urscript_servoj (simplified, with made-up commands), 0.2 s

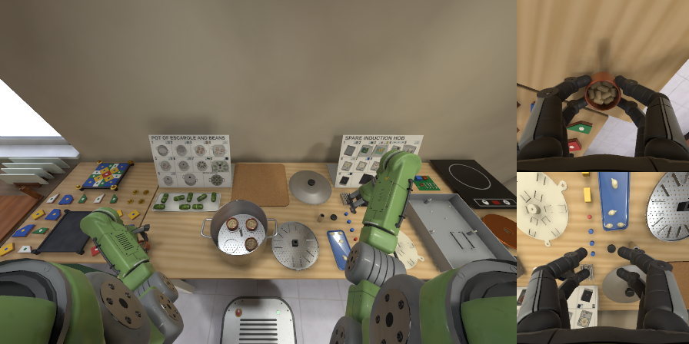R joints 30 -12 81 43 121 146 1, 455 -411 202, 0 0 -100, 0 100 0, 43, tips 18 -30 146, 18 30 146, -18 30 146, -18 -30 146. L joints 49 4 18 81 133 130 107, 352 512 39, 0 0 -100, -92 -40 0, 32, tips 19 24 146, 18 -24 146, -18 -28 146, -18 27 146. Torso joints 838. Base. Head 0 49. Camera 111 1 821, 65 0 -76, 0 -100 0
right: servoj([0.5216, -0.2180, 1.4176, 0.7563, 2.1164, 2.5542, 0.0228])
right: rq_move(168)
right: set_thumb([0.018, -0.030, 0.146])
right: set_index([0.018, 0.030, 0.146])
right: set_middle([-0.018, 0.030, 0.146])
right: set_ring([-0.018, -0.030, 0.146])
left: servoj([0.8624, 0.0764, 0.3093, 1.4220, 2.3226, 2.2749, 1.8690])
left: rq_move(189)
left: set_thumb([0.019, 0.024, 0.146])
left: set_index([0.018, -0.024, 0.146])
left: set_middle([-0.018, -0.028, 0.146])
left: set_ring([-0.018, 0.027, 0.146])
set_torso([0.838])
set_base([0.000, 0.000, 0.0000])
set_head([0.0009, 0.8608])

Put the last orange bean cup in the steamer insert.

right: rq_move(167)
left: servoj([0.8615, 0.0608, 0.3722, 1.4391, 2.2452, 2.3893, 1.7926])
left: rq_move(219)
left: set_thumb([0.018, 0.014, 0.143])
left: set_index([0.018, -0.007, 0.140])
left: set_middle([-0.018, -0.009, 0.141])
left: set_ring([-0.018, 0.009, 0.141])
set_head([-0.0021, 0.8605])
